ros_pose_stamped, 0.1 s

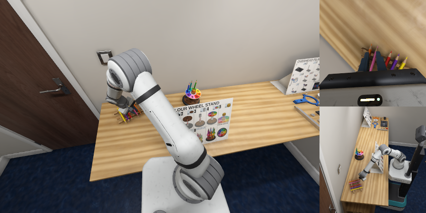R 511 288 101, 20 -36 -91, -72 58 -39, 17. Base. Camera -1 145 784, 62 -4 -78, -7 -100 0
pose: {position: {x: 0.5110, y: 0.2885, z: 0.1015}, orientation: {x: -0.410, y: 0.887, z: -0.210, w: 0.017}}
gripper: {position: 0.0170}
base: {forward: 0.0000, left: 0.0000, turn_left: 0.000}

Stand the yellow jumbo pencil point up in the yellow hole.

pose: {position: {x: 0.4952, y: 0.3357, z: 0.0870}, orientation: {x: -0.353, y: 0.928, z: -0.112, w: 0.038}}
base: {forward: 0.0001, left: 0.0000, turn_left: 0.000}
